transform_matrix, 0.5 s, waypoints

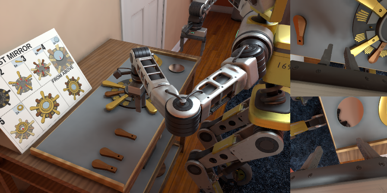R 315 -171 875, 0 0 -100, 100 -2 0, 90. L 378 291 847, 0 0 -100, 1 -100 0, 31. Base. Camera 63 972 1457, 32 -73 -60, -91 -41 1
right matrix: 0.016 1.000 0.004 0.315 1.000 -0.016 -0.001 -0.171 -0.001 0.004 -1.000 0.875; gripper: 0.090
left matrix: 1.000 0.012 0.001 0.378 0.012 -1.000 -0.004 0.291 0.001 0.004 -1.000 0.847; gripper: 0.031
base: 0.000 0.000 0.000

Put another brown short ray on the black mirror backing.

left matrix: 1.000 0.025 -0.002 0.382 0.025 -1.000 0.003 0.498 -0.002 -0.003 -1.000 0.847
